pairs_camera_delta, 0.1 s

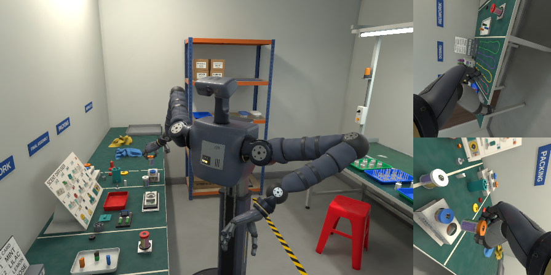R -385 135 1877, -20 63 75, -94 8 -32, 34, tips 14 23 124, 21 72 125, 3 73 125, -12 67 121, -28 69 109. L 107 366 893, -15 95 -29, 97 9 -22, 76, tips 15 -1 124, 21 -92 126, 4 -92 126, -13 -93 122, -27 -91 109. Base. Camera 1620, 2 -96 -29

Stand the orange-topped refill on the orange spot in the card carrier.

R: position x=+9 y=+0 z=+15 rotation rx=+0.0 ry=+0.5 rz=+0.2 grip=-15 thumb thumb_x=+0 thumb_y=+15 thumb_z=-4 index index_x=-1 index_y=-9 index_z=-2 middle middle_x=+1 middle_y=-6 middle_z=-1 little little_x=+0 little_y=+0 little_z=+0 | L: position x=-1 y=+1 z=+0 grip=+1 thumb thumb_x=+0 thumb_y=+0 thumb_z=+0 index index_x=+0 index_y=+0 index_z=+0 middle middle_x=+0 middle_y=+0 middle_z=+0 ring ring_x=+0 ring_y=+0 ring_z=+0 little little_x=-1 little_y=-3 little_z=-1 | base forward=+0 left=+0 turn_left=+0.0
